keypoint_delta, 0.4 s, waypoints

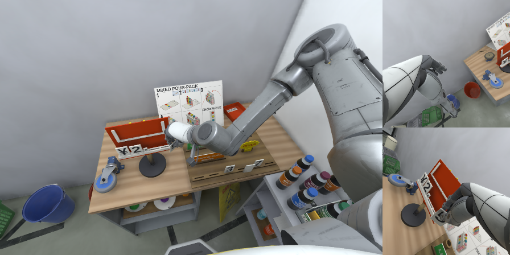R -72 513 374, -19 95 25, -80 -30 53, 0, tips 17 40 134, 24 57 136, 6 55 136, -11 53 132. L -592 194 167, 0 100 0, 21 0 -98, 104, tips 9 10 133, 25 -112 135, 7 -113 135, -11 -113 131. Base. Head -12 48. Camera 1608, 0 75 67, 100 0 0

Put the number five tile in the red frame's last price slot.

R433497500535498519547494539t500518494i498489496m500498498r499496499 L500500500499501500499500500 B500500500
